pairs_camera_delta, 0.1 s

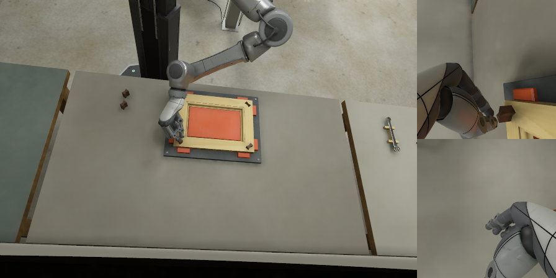R -558 -316 487, 56 72 -41, -83 45 -34, 104, tips 9 -10 133, 25 112 135, 7 113 135, -11 113 131. L -110 -10 953, 36 77 52, 73 -58 36, 0, tips 17 -42 134, 18 -56 135, 7 -47 80, -11 -44 72. Base. Camera 955, 14 -39 -91

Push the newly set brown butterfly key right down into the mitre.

R: rotation rx=+0.0 ry=+0.1 rz=+0.0 index index_x=+0 index_y=+0 index_z=+0 middle middle_x=+0 middle_y=+0 middle_z=+0 ring ring_x=+0 ring_y=+0 ring_z=+0 | L: position x=-1 y=+1 z=+2 thumb thumb_x=+0 thumb_y=-3 thumb_z=+0 index index_x=+0 index_y=+2 index_z=+0 middle middle_x=+0 middle_y=+0 middle_z=+0 ring ring_x=+0 ring_y=+0 ring_z=+0 | base forward=+0 left=+0 turn_left=+0.0
